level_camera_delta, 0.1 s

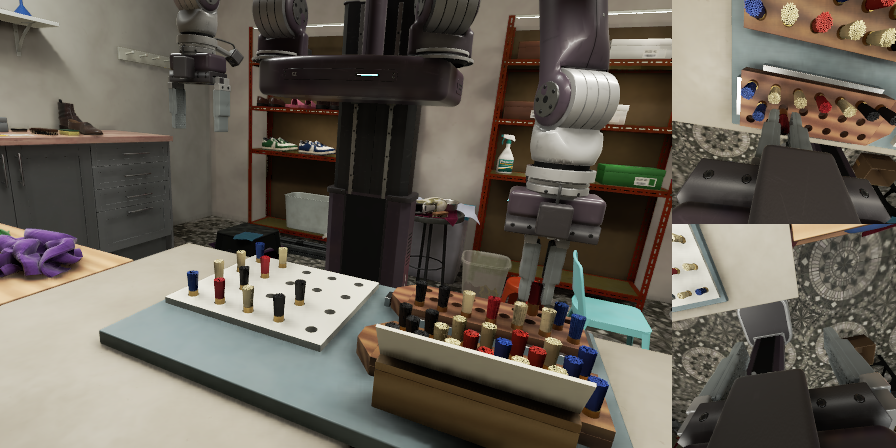R -261 21 778, 0 100 0, -91 0 42, 94. L 258 187 449, 0 100 0, -91 0 41, 13. Base. Camera 270, 2 25 97, 100 -6 0

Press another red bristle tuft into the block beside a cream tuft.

R500500500 L500501500500500500487 B500500500
